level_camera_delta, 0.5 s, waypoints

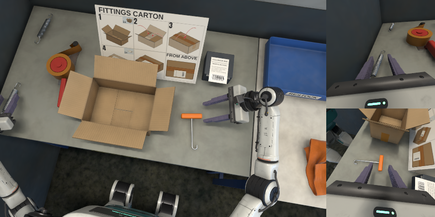R 172 906 243, -64 76 1, 1 0 100, 58. L -652 944 315, -9 50 86, 100 0 10, 53. Base. Camera 995, 0 96 27, 100 0 0

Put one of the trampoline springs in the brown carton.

R500500499 L494528532500500500473
